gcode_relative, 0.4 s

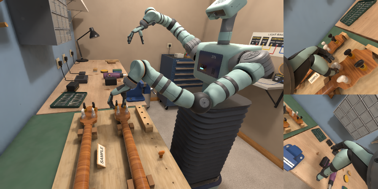R 465 -314 358, 0 0 -100, 100 0 0, 81, tips 13 -10 103, 18 89 104, 3 90 105. L 642 110 105, -1 0 -100, -100 -1 1, 27, tips 12 -19 105, 20 -59 106, 5 -59 106. Base. Camera 697 663 423, -26 -87 -42, -96 27 6

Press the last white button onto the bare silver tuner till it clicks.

T2 G91 G1 X-2.1 Y1.6 Z23.2 A0.0 B0.0 C0.0 S27.8
